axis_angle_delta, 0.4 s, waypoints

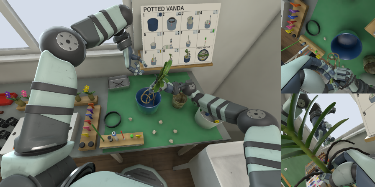R 467 61 1045, -80 60 3, 60 79 10, 0, tips 11 33 104, 15 39 104, 5 38 53, -9 37 47. L 536 112 1109, 7 -90 -43, 56 -32 77, 16, tips 13 -25 104, 20 -53 105, 5 -54 105, -8 -34 55. Base. Head 15 51. Camera 129 20 1445, 60 16 -78, 25 -97 0

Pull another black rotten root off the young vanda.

right position: 0.0 0.0 0.0; thumb: 0.7 1.4 -0.5; index: 0.2 -1.3 -0.6; middle: 0.0 0.0 0.0; ring: 0.0 0.0 0.0
left position: 0.0 -2.0 -0.1; rotation: -0.30 0.58 0.76 3.3; gripper: 1.6; thumb: 0.0 0.0 -0.1; index: 0.0 0.0 0.0; middle: 0.0 0.0 0.0; ring: 0.0 0.0 0.1
base: 0.0 0.0 0.0
